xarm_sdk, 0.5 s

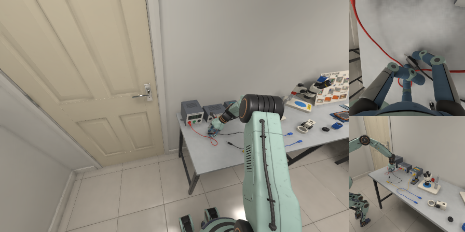R 532 -186 783, 11 41 -91, -24 -87 -42, 33, tips 0 28 102, 19 11 147, -20 11 147. Base. Camera 54 192 1498, 70 -16 -70, -22 -98 0
arm.set_servo_cartesian([531.8, -186.3, 782.7, -155.1, 0.1, -15.2])
arm.set_gripper_position(197)
arm.move_thumb(0.0, 28.2, 102.2)
arm.move_index(19.3, 11.2, 146.8)
arm.move_middle(-19.8, 11.4, 146.5)
base.move(0.0, 0.0, 0.0)

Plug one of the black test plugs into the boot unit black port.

arm.set_servo_cartesian([532.0, -186.6, 779.2, -155.1, 0.1, -15.4])
arm.set_gripper_position(205)
arm.move_thumb(0.0, 28.1, 102.3)
arm.move_index(20.6, 12.0, 146.9)
arm.move_middle(-20.1, 11.8, 146.5)
base.move(0.1, 0.0, 0.0)
